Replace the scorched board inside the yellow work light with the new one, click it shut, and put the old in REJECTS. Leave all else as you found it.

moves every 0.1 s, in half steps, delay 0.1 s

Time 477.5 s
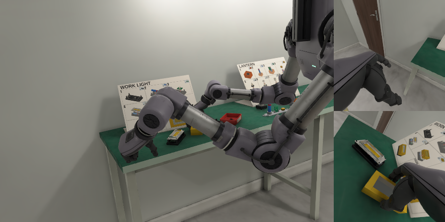C516 R527619581500600500402500518052t514512624i523578626m505579625r489540563l473538556e629580557 L469590445512586550599495484057t515503624i525405626m505456574r489460566l473462559e560583415

Rr500500497l500500498
Rl500501498
Rr500501497l500501498
hold
Rt505541488r500501498l500501498
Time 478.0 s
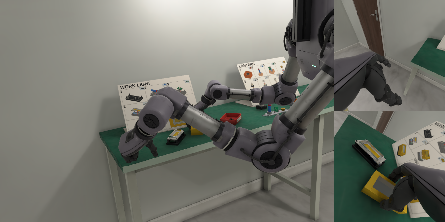C516 R527619581500600500402500518052t514512625i523578626m505578625r488541558l473539553e629580557 L469590445512586550599495484057t515503624i525405626m505456574r489460566l473462559e560583415

R500496500
R500484500r500501498
R500468500
R499448501
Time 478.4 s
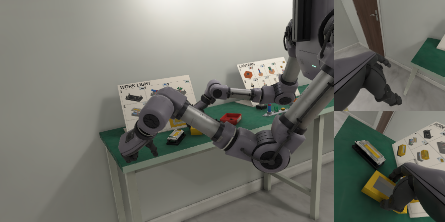C516 R527617581500600500402500518051t514512624i523578626m505578625r488542556l472540552e629579559 L469590445512586550599495484057t515503624i525405626m505456574r489460566l473462559e560583415

R494430497
R474430481497504497500
R451440464496510496500
R429466446495514494500
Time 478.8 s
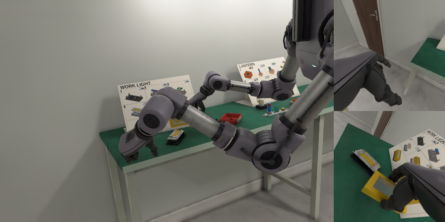C516 R525606580501600500402501519051t515512624i523578626m505578625r488542556l472540551e626577562 L469590445513586550599495484057t515503624i525405626m505456574r489460566l473462559e560583415

R418486437495516494500
R416498433495516491500
R421500437495516491500
R430506445496514493500
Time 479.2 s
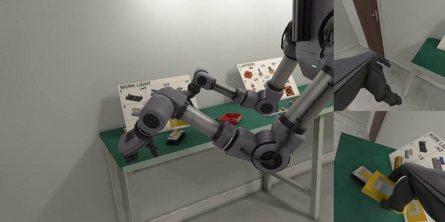C516 R510601568505600495405506529051t515512624i523578626m505578625r488542556l472540551e601586542 L469590445512586550599495484057t515503624i525405626m505456574r489460566l473462559e560583415

R444514454497510494500
R469526472500506497500
R488532490
R499524499t506541489r500501500l500501499
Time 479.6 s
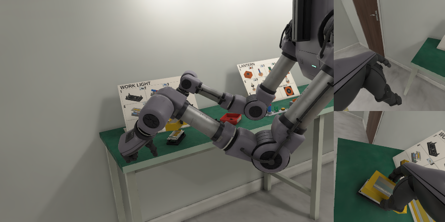C516 R498605558508599493408510537051t515512624i523578626m505578625r488542556l472540551e587586527 L469590445512586550599495484057t515503624i525405626m505456574r489460566l473462559e560583415

hold
hold
hold
hold
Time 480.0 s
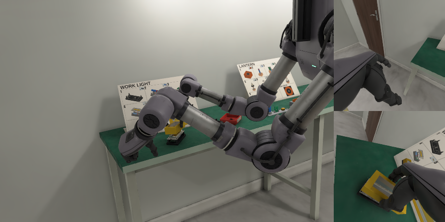C516 R498607558508599493407510537051t517511625i523578626m505578625r488543555l472541551e587586526 L469590445512586550599495484057t515503624i525405626m505456574r489460566l473462559e560583415

R499510499497496500500
R497518494497494500500
R497520494
R499518493500498500500t503542488
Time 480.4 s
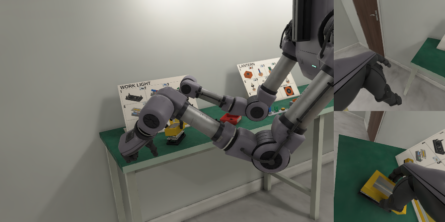C516 R498609558508599492407511534051t517511625i523578626m505578625r488543556l472541551e587586527 L469590445512586550599495484057t515503624i525405626m505456574r489460566l473462559e560583415

R502512493
R505506490
R503504492504500504500
R503508494508500509500
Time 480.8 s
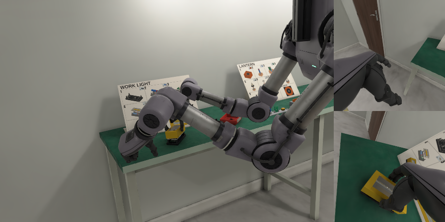C516 R498612556507600493406509534051t516512624i523578626m505578625r488543556l472541551e589587524 L469590445512586550599495484057t515503624i525405626m505456574r489460566l473462559e560583415

R503512497509500510500
R501512499508500509500
R500516500507500505500
R500516500
